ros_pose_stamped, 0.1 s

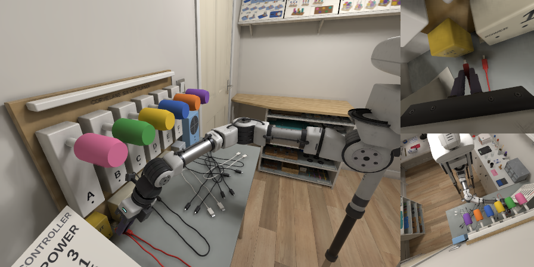R 878 358 894, 44 38 -81, -1 -90 -43, 12. Base. Camera 503 604 1391, 36 -83 -43, -92 -39 -2
pose: {position: {x: 0.8784, y: 0.3580, z: 0.8939}, orientation: {x: -0.951, y: 0.056, z: -0.221, w: 0.211}}
gripper: {position: 0.0119}
base: {forward: 0.0000, left: 0.0000, turn_left: 0.000}

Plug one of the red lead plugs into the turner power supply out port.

pose: {position: {x: 0.8844, y: 0.3769, z: 0.8949}, orientation: {x: -0.950, y: 0.056, z: -0.221, w: 0.211}}
gripper: {position: 0.0002}
base: {forward: -0.0001, left: 0.0000, turn_left: 0.000}
